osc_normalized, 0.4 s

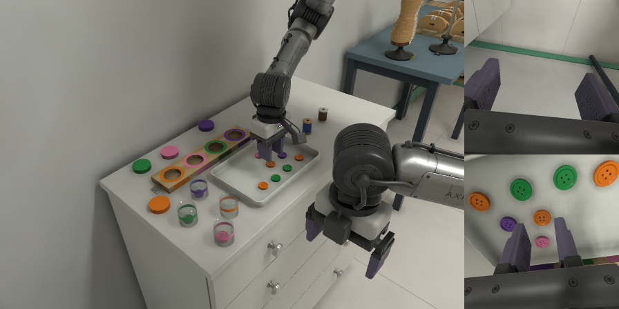R 233 -338 48, 0 0 -100, 100 -3 0, 32. L 448 -16 142, 0 0 -100, 0 100 0, 94. Base. Camera 823 136 618, -55 -57 -61, -69 72 -5

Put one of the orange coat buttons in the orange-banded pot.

[0.004, 0.004, -0.076, 0.000, 0.000, 0.000, 0.31, 0.000, 0.000, 0.000, 0.000, 0.000, 0.000, -1.00, 0.000, 0.000, 0.000]
